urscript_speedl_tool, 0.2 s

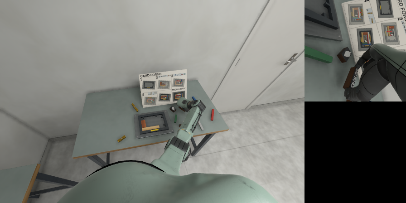R 262 824 619, 28 90 33, -72 -3 69, 40, tips 19 15 149, 20 96 150, 8 52 78, -14 50 70. Base. Head -31 50. Camera 876, 0 77 64, 100 0 0

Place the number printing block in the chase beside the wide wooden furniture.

speedl(in_tool([-0.007, -0.006, -0.018, 0.00, 0.00, 0.00]), a=5)
rq_move(200)
set_thumb([0.000, 0.000, 0.000])
set_index([0.000, 0.000, 0.000])
set_middle([0.000, 0.006, -0.005])
set_ring([0.000, 0.000, 0.000])
set_base([0.000, 0.000, 0.00])
set_head([0.00, 0.00])
